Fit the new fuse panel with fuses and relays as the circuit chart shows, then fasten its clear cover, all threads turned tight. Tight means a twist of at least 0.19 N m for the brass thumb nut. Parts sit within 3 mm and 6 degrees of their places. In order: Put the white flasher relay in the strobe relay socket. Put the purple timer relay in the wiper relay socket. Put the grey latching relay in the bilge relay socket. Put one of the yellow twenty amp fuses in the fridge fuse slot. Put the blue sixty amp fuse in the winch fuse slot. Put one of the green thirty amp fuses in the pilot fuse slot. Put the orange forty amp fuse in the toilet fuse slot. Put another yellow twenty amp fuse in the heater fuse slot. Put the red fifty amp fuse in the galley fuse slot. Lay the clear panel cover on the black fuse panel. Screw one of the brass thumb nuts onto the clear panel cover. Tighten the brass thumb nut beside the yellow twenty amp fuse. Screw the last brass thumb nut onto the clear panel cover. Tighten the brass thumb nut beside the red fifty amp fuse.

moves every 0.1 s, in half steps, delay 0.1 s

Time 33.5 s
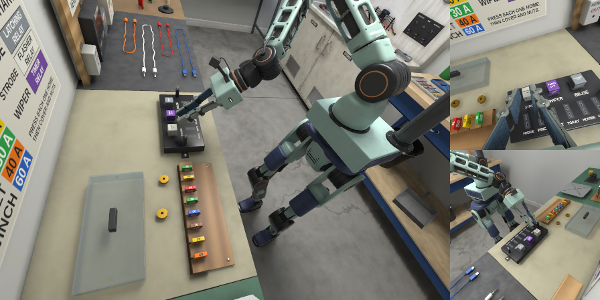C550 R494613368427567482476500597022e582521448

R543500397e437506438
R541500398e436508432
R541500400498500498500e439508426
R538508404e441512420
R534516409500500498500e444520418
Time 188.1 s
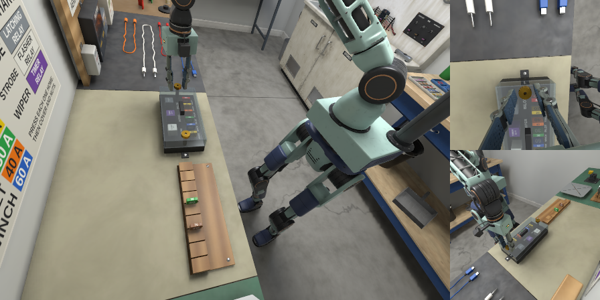C550 R482617417499600501588501548039e565518426

hold
hold
R500500500500500500461
hold
hold
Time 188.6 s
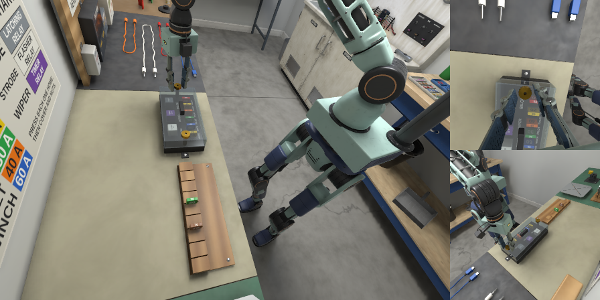C550 R482617417499600501583501556033e565518427

hold
hold
hold
R500500500500504502500
R500500500500530500500
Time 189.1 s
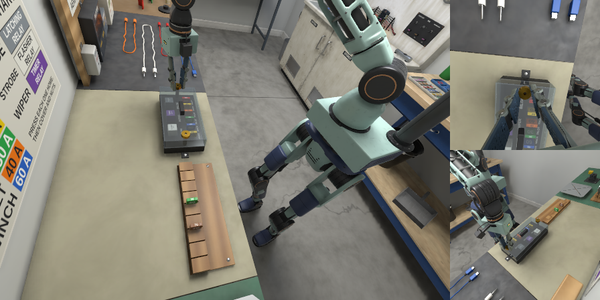C550 R482617417499600501583501556024e565518427

R498500500500562500500
R498500500500584500500e498490486
R500500500500598500500
R500500500500602500500
R500500500500600500500
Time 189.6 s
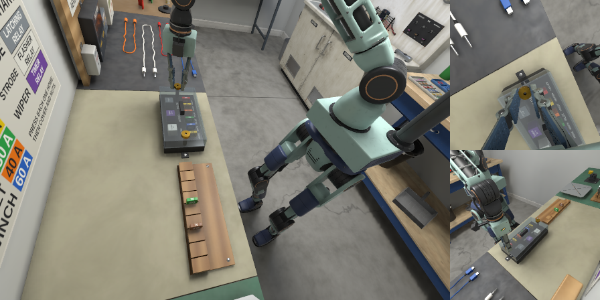C550 R482617417498600500600502491024e564516423

R500500500500602500500
R500500498500602498500
R500500498500602498500e495494479
R500500498500604500500
R500500498498602500500
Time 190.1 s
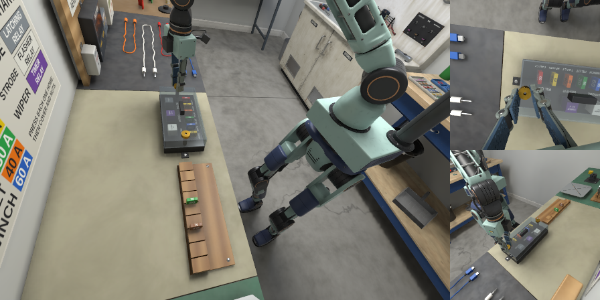C550 R482617417498600501550502413023e563512417

R500500498498602500500
R500500498498602498500
R500500498498602498500
R500500498500602500500
R500500498500602500500
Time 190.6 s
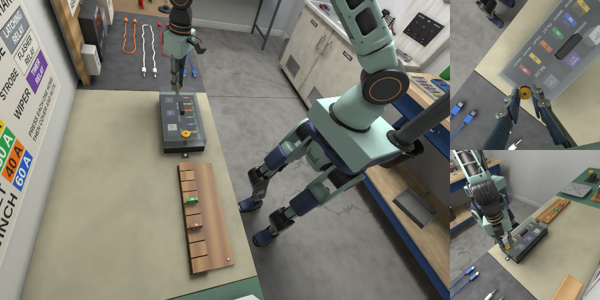C550 R482617418499600500458500409023e562510409

R500500498500604500500
R500500498500600500500e497498479
R500500496500582500500
R499500496500562500500
R499500496500534500500
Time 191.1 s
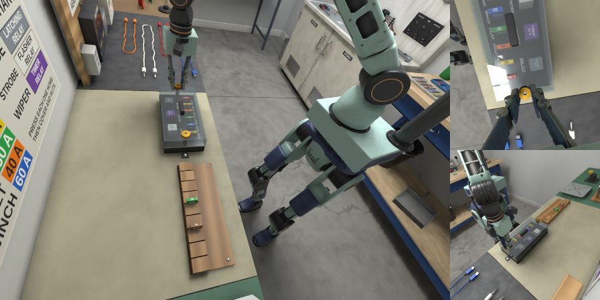C550 R482617418498600501404498474023e561509403

hold
hold
R498500498498512500500
R499500496498526500500
R499500496500532500500
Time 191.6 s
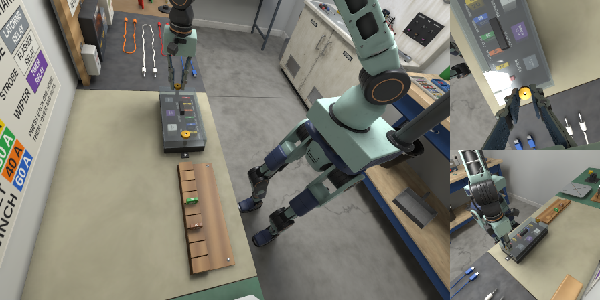C550 R482617418498600500400498491023e560509401

R499500496500530500500
R499500496500530500500
R499500496500532500500
R499500496498532500500
R499500496498530500500
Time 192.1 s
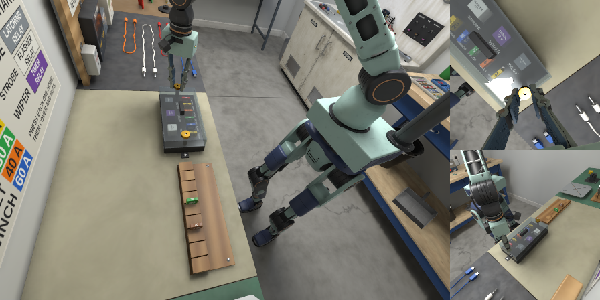C550 R482617418498600501402498521023e560509399

R499500496500530500500
R499500496500532500500
R499500496500532500500
R499500496498534500500
R499500496498534500500
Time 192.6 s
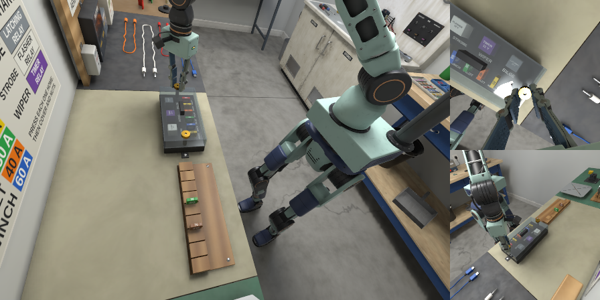C550 R482617418498600501412498548023e559509396

R499500496498532500500
R499500496500524500500
R499500496500518500500
R499500496498514500500
R498500498498514500500
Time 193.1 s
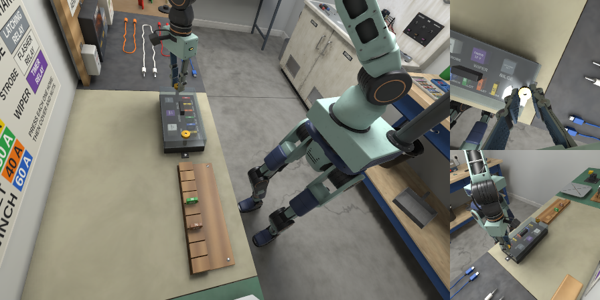C550 R482617418498600501425498566024e559509394

R498500498498514500500
R498500498500514500500
R498500498500514500500
R498500498498512500500
R498500498498512500500
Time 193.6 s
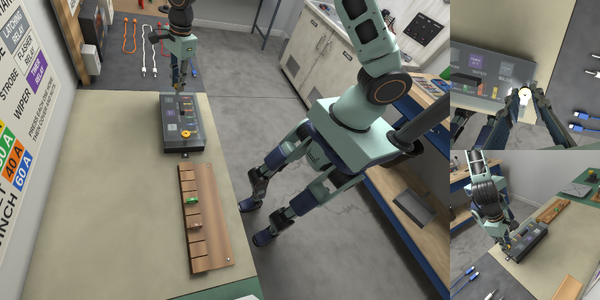C550 R482618417498600501432498573024e558510393

R498500498500512500500
R498498498500512500500
R500498498498514500500
R500498498498522500500
R500498498500530500500
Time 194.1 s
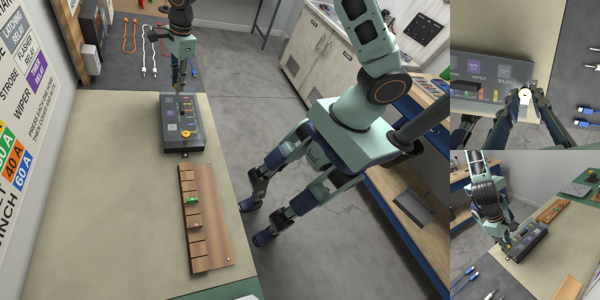C550 R482618417498600500441499581024e558510393

R500498498500534500500
R502498500500530500500e500498500
R502498500500518500500
hold
hold
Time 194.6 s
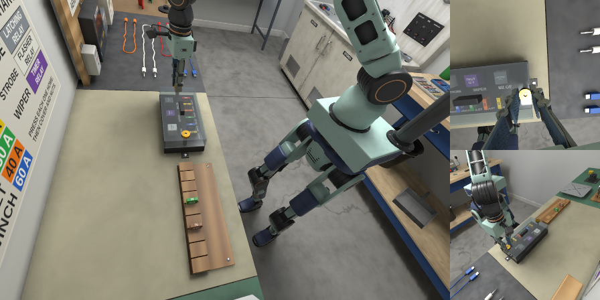C550 R482618417498600501461499592023e558510392

R502498498500500498516
hold
hold
hold
R500500502500498500500
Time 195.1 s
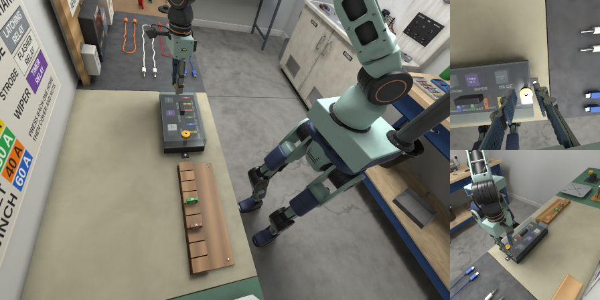C550 R482617417499600501461499592039e558510391

R500500502500484500500
R500498500500466500500
R500498500500434500500
R500500500500406502500
R502500502500392502500
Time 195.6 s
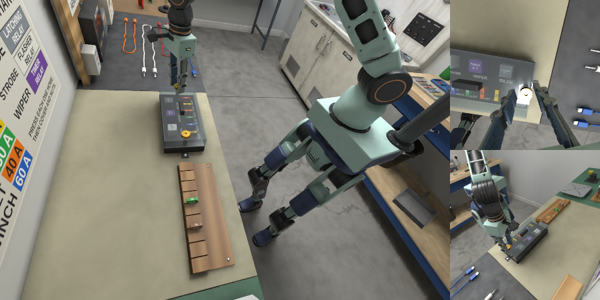C550 R482617417499600501430498572039e558510393

R502498500500394500500
R500498500500410500500
R500500500500436500500
R500500500500468500500
R500500500500490500500
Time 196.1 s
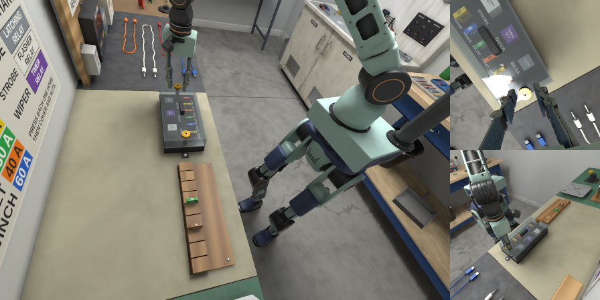C550 R482617417498600501400498501039e560509399

hold
R500500500500500500461
hold
hold
hold
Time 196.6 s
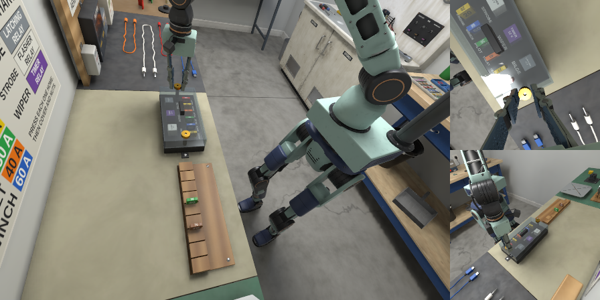C550 R482617417498600501400498499025e560509400

hold
hold
hold
hold
R498500500500522500500
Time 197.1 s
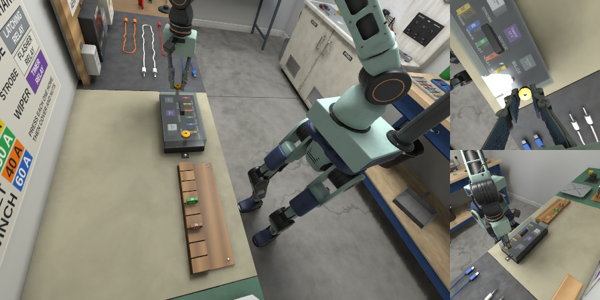C550 R482617417498600501400498499024e560509400

R498500500500544500500
R498500500500554500500e499500494
R500500500500480500500
hold
hold
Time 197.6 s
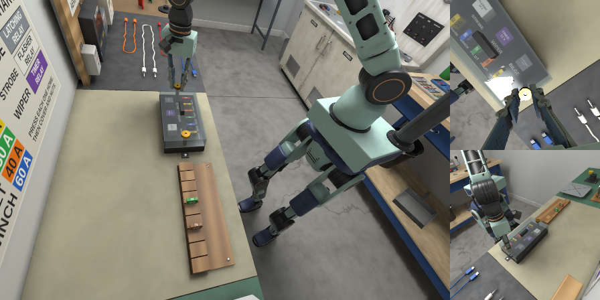C550 R482617417499600501400499508024e560509399

hold
hold
R500500502500512500500
R500500502500528500500
R500500500500536500500
R500500500500536500500
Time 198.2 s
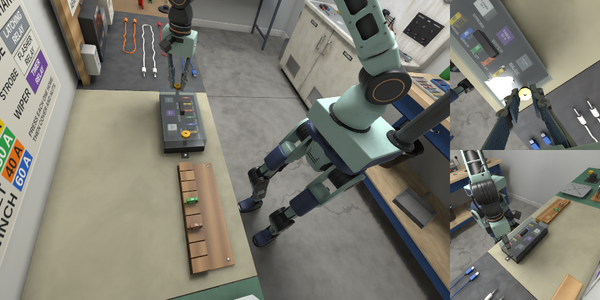C550 R482617417499600500401499516024e560509399

R500500498500534500500
R500500500500534500500
R500500500500536500500
R500500500500536500500
R500500500500524500500
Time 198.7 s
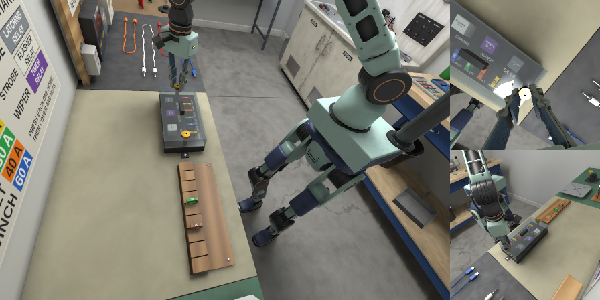C550 R482617417498600500411498546023e559509397

hold
hold
R500500500500504500517
hold
hold
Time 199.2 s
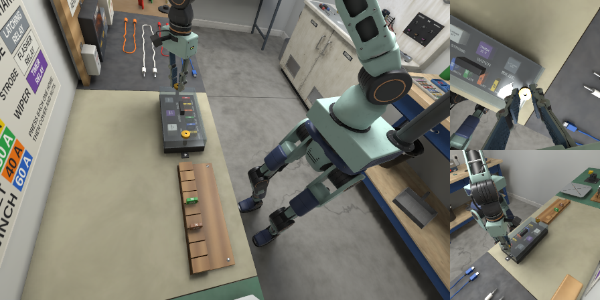C550 R482617417498600500416498554025e559509396

hold
R500498500
R500482500
R500462500
R504438500
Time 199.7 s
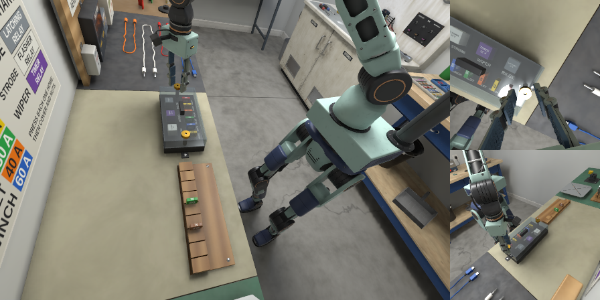C550 R482616417498600500416498555040e559508396

R514424502
R539428509
R566446516
R578468522
R576480520
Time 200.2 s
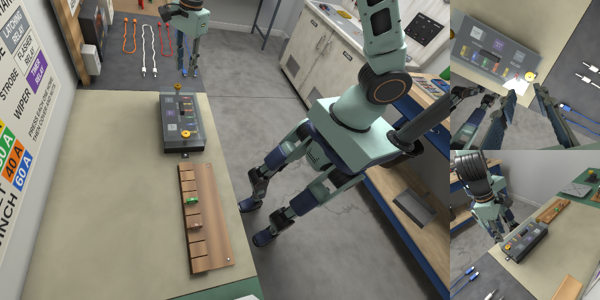C550 R490599419498600501416498555040e570497395

R561490516
R539494511
R518498504
hold
hold
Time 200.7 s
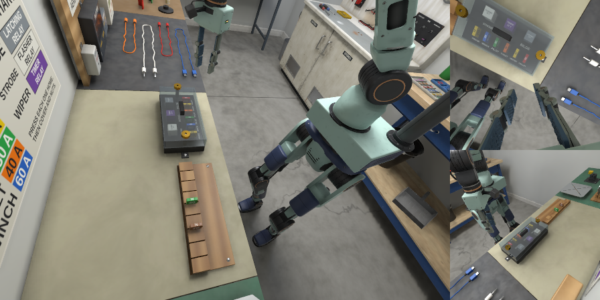C550 R504596422498600500416498555040e580488395

hold
hold
hold
hold
hold
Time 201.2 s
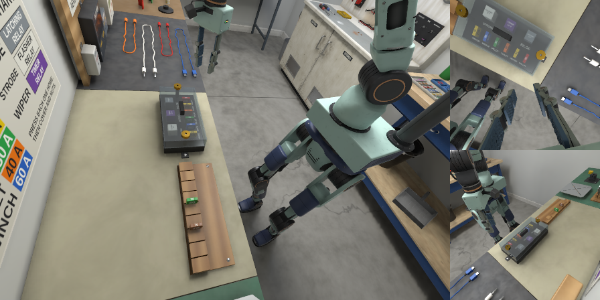C550 R504596422498600500416498555040e579489394

hold
hold
hold
hold
hold
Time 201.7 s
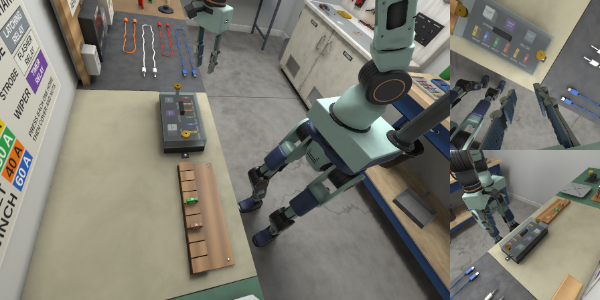C550 R504596422498600500416498555040e579489394

done
